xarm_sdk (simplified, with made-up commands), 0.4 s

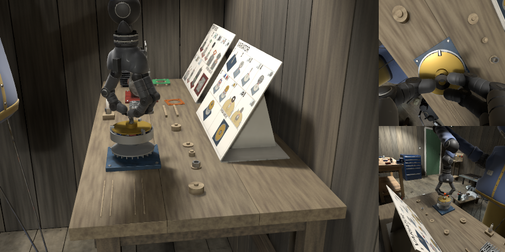R 584 -68 129, 0 1 -100, 92 -38 0, 15, tips 0 -22 159, 15 18 160, -15 14 160. Base. Camera 827 -1050 456, -9 94 -34, 100 9 0
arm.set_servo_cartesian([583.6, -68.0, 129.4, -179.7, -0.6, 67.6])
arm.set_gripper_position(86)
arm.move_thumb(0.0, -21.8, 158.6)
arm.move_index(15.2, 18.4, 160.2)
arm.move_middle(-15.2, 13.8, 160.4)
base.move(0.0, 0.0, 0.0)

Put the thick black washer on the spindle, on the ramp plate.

arm.set_servo_cartesian([583.3, -67.9, 112.0, -179.8, -0.7, 67.5])
arm.set_gripper_position(4)
arm.move_thumb(0.0, -19.7, 157.5)
arm.move_index(15.2, 14.6, 158.8)
arm.move_middle(-15.2, 12.8, 160.1)
